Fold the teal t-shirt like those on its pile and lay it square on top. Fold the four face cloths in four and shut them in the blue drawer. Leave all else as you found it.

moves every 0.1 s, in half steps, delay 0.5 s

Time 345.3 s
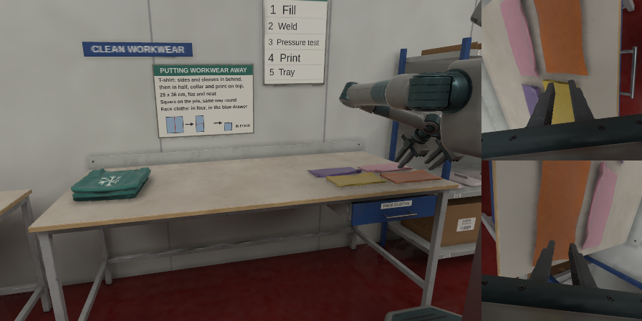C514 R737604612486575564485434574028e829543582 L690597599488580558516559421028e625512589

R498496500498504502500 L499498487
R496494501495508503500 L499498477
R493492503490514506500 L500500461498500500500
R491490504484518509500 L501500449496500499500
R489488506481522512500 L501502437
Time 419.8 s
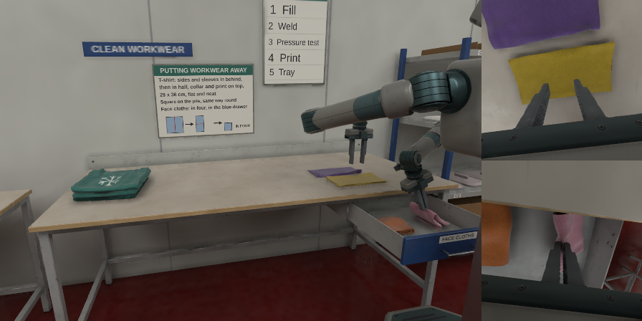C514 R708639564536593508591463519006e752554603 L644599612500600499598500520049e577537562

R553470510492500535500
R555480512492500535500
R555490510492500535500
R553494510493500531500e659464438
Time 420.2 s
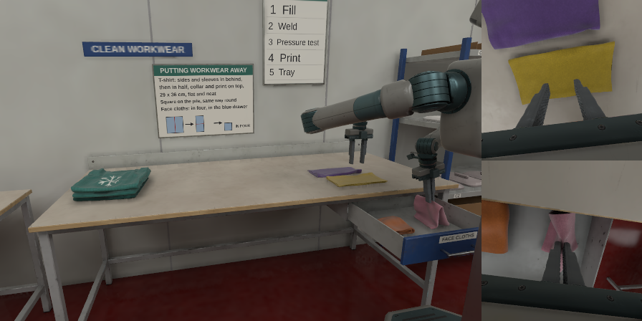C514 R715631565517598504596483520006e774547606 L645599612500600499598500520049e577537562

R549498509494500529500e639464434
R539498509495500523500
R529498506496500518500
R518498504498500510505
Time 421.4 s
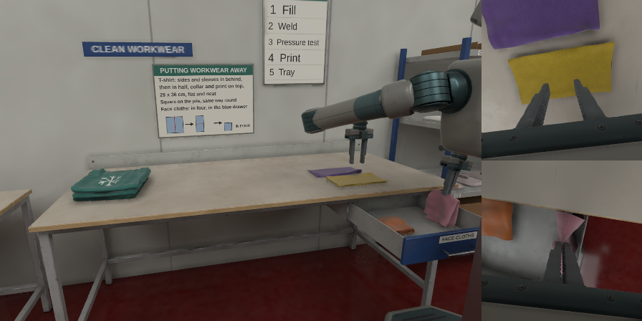C514 R733627569480598496596521520005e826535587 L645599612499600499598501520049e577537562

hold
hold
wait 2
R500496498501500496500
R500494498502500490500
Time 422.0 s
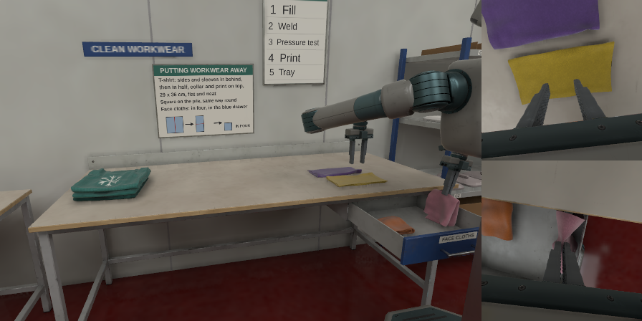C514 R733627569480598496596521520005e826536588 L645599612499600499598501520049e577537562

R500492500506500483500
R500492500507500475500
R500490498507500467500
R500490498509500461500
R500490498509500457500e372508562
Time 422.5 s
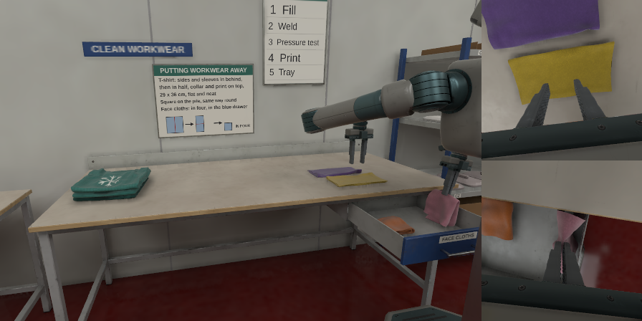C514 R733627569481598496596520520005e824536589 L645599612499600499598501520049e577537562

R500492500509500457500e365504557
R498492500509500457500
R498494498509500457500
R498494498511500457500
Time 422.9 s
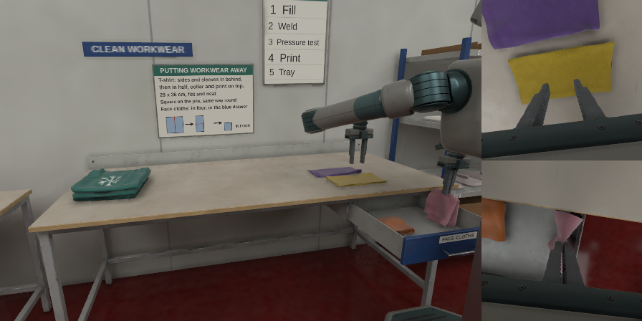C514 R733625569495600499598505520004e811537597 L645599612499600499598501520049e577537562

R497496497511500457500
R497496497509500457500e369504517
R495498497509500459500e364490513
R497498497509500459500e361478509
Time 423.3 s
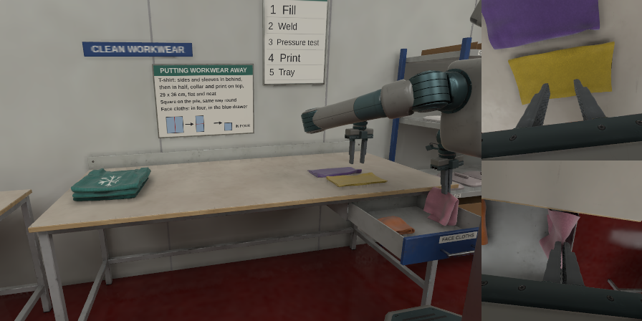C514 R733624569520598504596480520004e789539606 L645599612499600499598501520049e577537562

R495498497509500459500e361478500
R497500497509500459500e364480493
R495504497509500459500e372490484
R495516497508500465500
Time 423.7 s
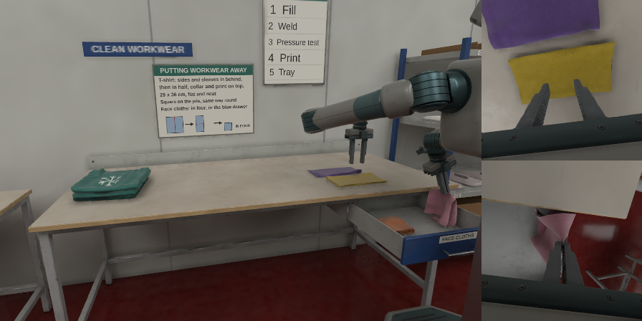C514 R732624569544590509588455518004e767540609 L645599612499600499598501520049e577537562

R491528496507500475500
R483536494505500485500
R473538492e454532476
R463534490e458524478
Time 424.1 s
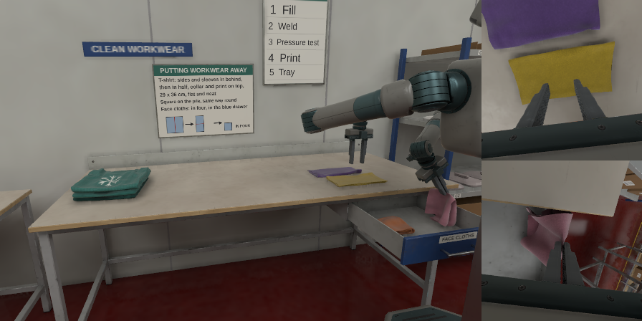C514 R731624569564576513574435515004e744537609 L644599612500600499598501520049e577537562

R455530488
R452524487
R452524487
R454526488
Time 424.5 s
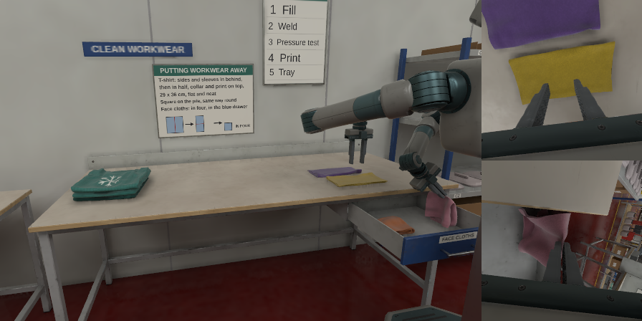C514 R729629568575565516563424513004e733543605 L644599612500600499598501520049e577537562

R455528488499500504500
R457532489499500506500
R459534489
R459536489499498506500
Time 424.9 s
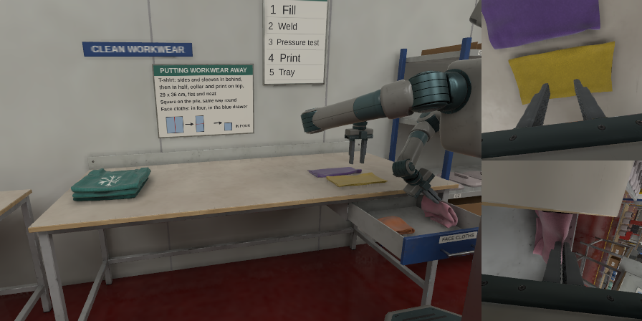C514 R721634567575564516563423512004e725547601 L644599612500600499598501520049e577537562

R459536489499498506500
R461538490498498508500e487530477
R463538490498500508500e489530477
R465540490498500508500
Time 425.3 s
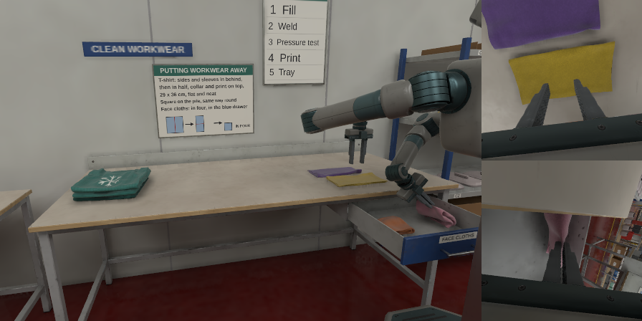C514 R714639565574565515564424513004e720551597 L644599612500600499598501520049e577537562

R463538492500500508500
R465536490500500508500
R467530491500500508500
R477524493498500508500
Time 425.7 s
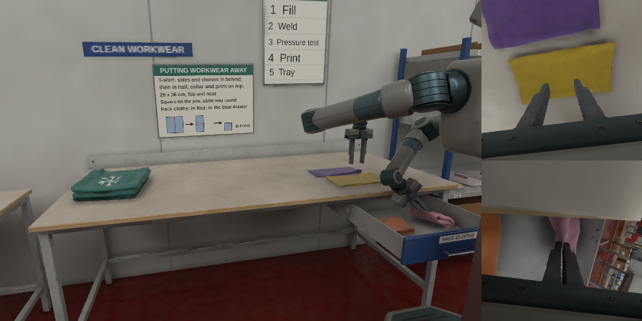C514 R706646563572568515566426514004e717555593 L644599612500600499598501520049e577537562

R483516494498500508500
R490508498
hold
hold
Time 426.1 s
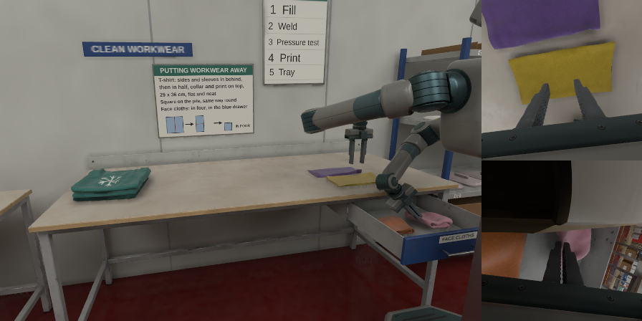C514 R700652562569571515569429514004e714559589 L644599612500600499598501520049e577537562

hold
hold
hold
hold
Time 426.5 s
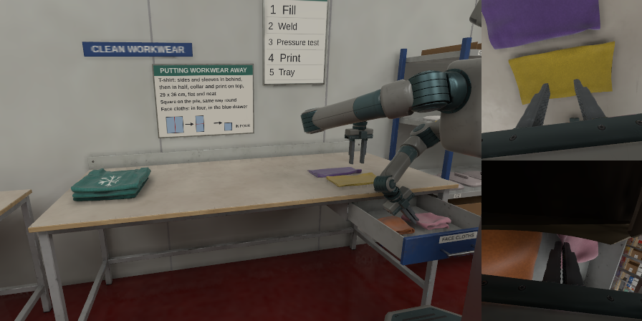C514 R697655561567573514572432515004e714560588 L644599612500600499598501520049e577537562

R504498501
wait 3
R507490497
R515480499500500498500
R525466499
R533454499501500496500
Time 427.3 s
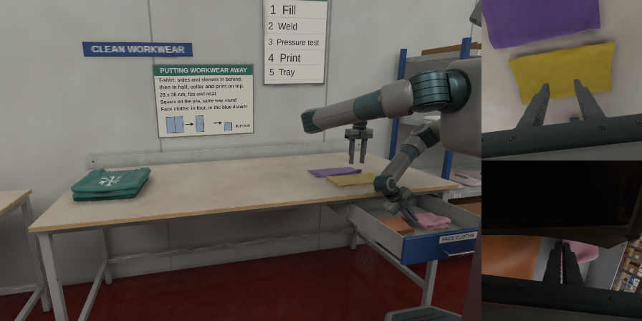C514 R697655562567573514572432515004e714560588 L644599612500600499598501520049e577537562

R541440501501500496500
R547430502
R551424503499500496500e528454539
R551424503499500494500
R551424503e521444535
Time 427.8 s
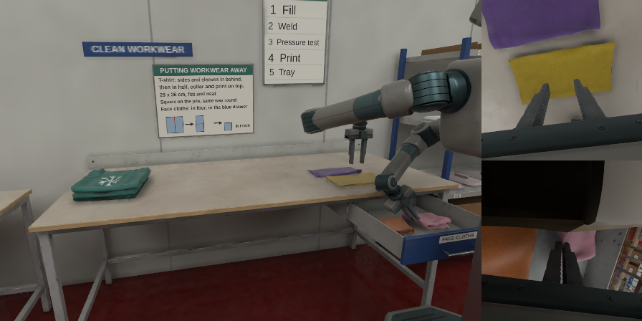C514 R700652562567573514571431514004e716558591 L644599612500600499598500520049e577537562

R550426505e513428536
R554426504501502496500e515426534
R556426504501502494500
R558424505
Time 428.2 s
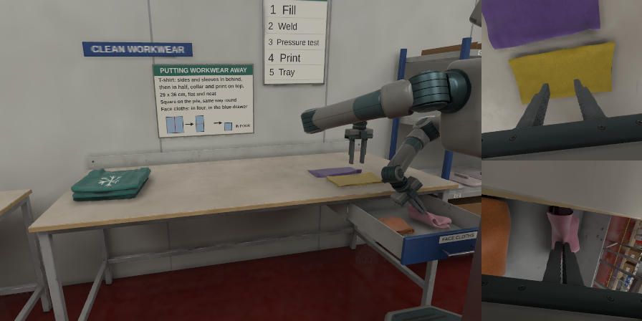C514 R707640562568572515570431515004e721551597 L644599612500600499598500520049e577537562

R558422506e527430528
R561422509501500496500e519414527
R561422509501500494500e523412527
R565430512e536428524
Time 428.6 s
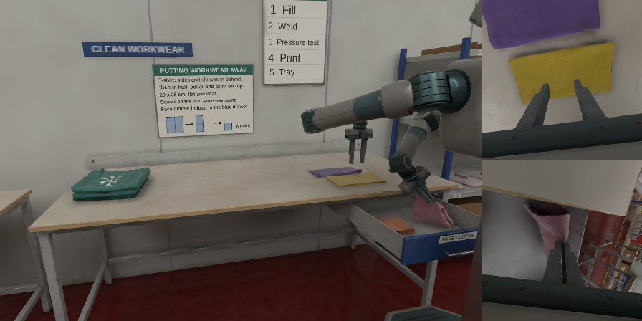C514 R715628563569570515569429515004e725539603 L644599612500600499598500520049e577537562

R567442513
R573460514501500496500
R581478515
R588492517
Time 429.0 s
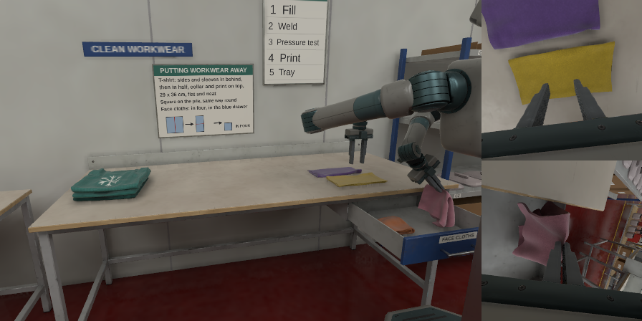C514 R725615564571569516568428514004e729526608 L645599612500600499598501520049e577537562

R592502518
R584510516
R568522515
R549546511e553536501
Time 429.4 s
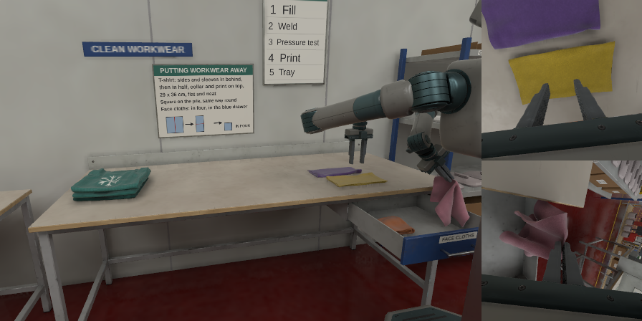C514 R737606566572568516566426514004e738518611 L644599612500600499598500520049e577537562

R535570508e544562495
R521586507
R509588506500500500500
R495580505
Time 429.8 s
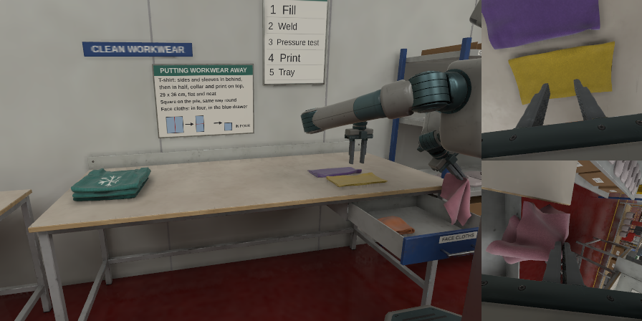C514 R751607569572567516566426514004e751518613 L645599612500600499598501520049e577537562

R487570503
R484556501
R485540501
R490522500
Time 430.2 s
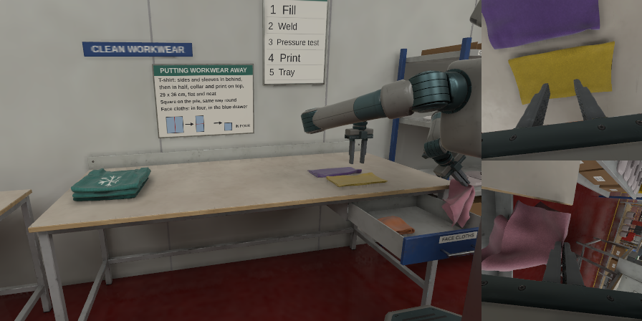C514 R757618571573567515565426514004e756529612 L645599612500600499598501520049e577537562

R496510499
hold
hold
hold
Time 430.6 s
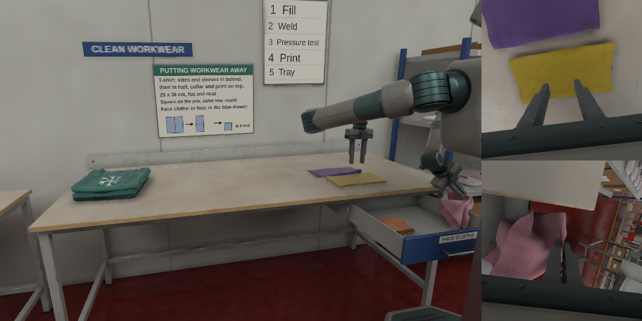C514 R755630572573567515565426514004e754536610 L644599612500600499598501520049e577537562

hold
hold
hold
hold
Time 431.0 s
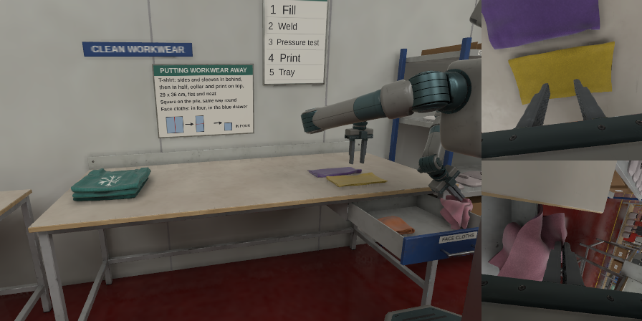C514 R754632572573567515566426514004e754537610 L645599612500600499598501520049e577537562

hold
hold
hold
hold
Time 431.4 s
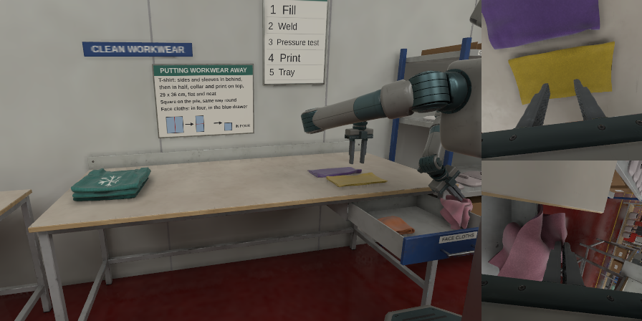C514 R754632572573567515566426514004e754537610 L645599612500600499598501520049e577537562

hold
hold
R500488498 L500496498500502500500
R499476496 L500494498
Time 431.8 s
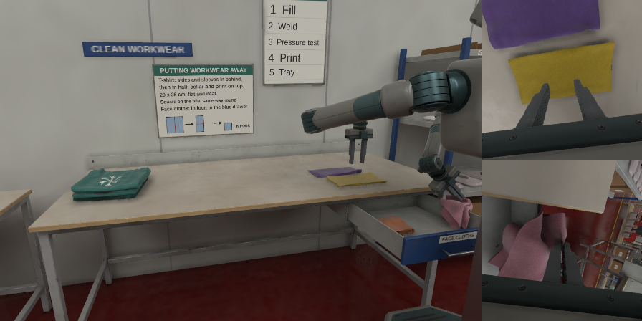C514 R754632572573567515566426514004e754537610 L645599612500600499598501520049e577537562

R497456495 L500492500500504498500
R497442493 L500490500503506497500
R495426493e495448511 L498486500503510497500
R493416492e495438513 L498484500503512497500
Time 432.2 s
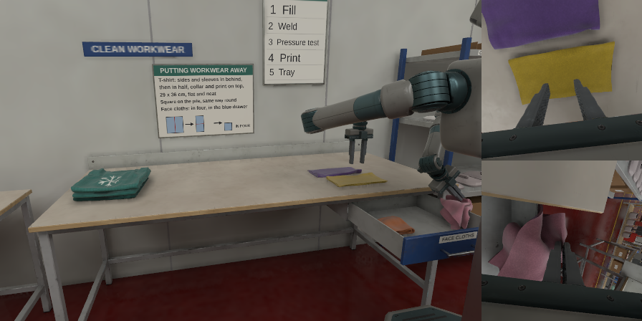C514 R754632572573567515566426514004e754537610 L645599612500600499598501520049e577537562

R493410494501500496500 L498480500503512495500
R495406495 L500480500504514493500
R495404497501502494500 L498476498504518491500
R495404497501502494500 L497476497505522489497
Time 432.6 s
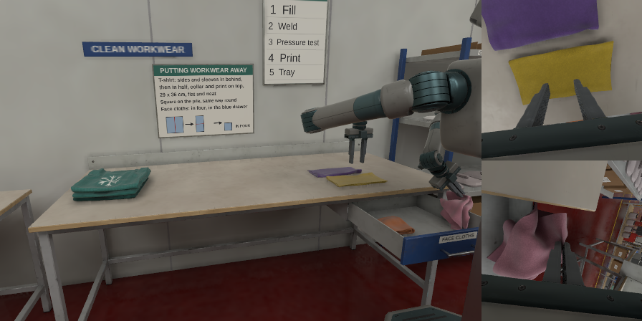C514 R753625572572567515566426514004e754531611 L644598612501600500599499517049e576536562

R495404497502500492500 L497474497505526485500
R494404499502500492500e473410500 L497474497507526485500e485498484
R492404498502500492500e462394496 L497472497508526483500e475494476
R492408498502500492500e467398493 L497472497508526483500
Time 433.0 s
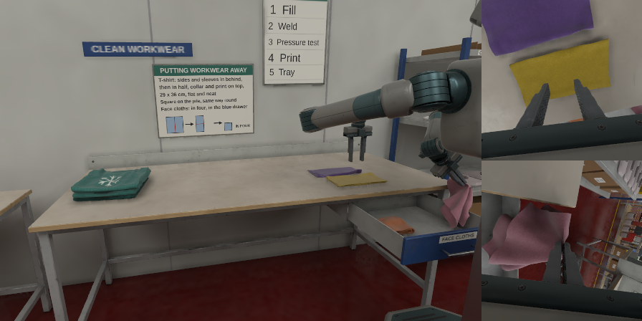C514 R752610571573567516565426514004e753520613 L644595612504600501599496509049e573535560

R490414498501500496500e487412493 L498472498510528482500
R489422502500502502500e510424492 L500472498512528482500
R486426509499502506500 L503472497514528481500
R482430515498502510500 L505474497514528481497
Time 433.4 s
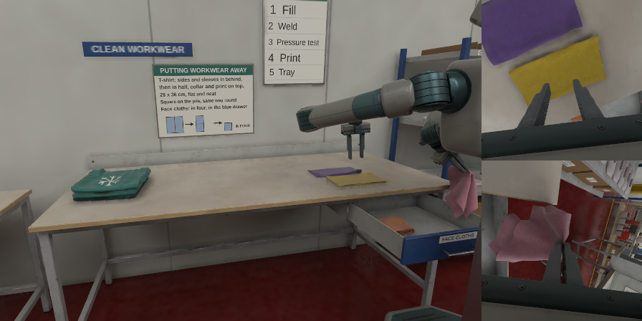C514 R751594571575564516563423513004e749506614 L643591612512599503599488494046e569534556

R479434522497500512500e532400483 L505474497517530479500
R476436527497500512500e531398478 L507474495517530479500
R473440531497500512500e534406477 L507474495517530479500
R470442532497500514500e547430482 L507474495517528479500
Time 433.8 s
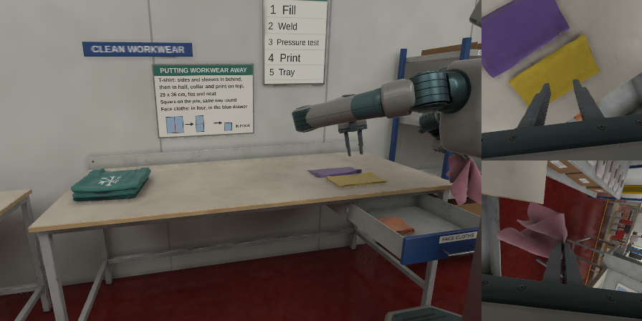C514 R749579571575564516562423513004e748491612 L642586612524597506595478477046e564533551

R470444534497498516500 L507476497517528479500
R470446536494496517500 L509476498519528480500
R467448538491492521500 L511476496521526480497
R463450539491490525500 L511476494523524478500
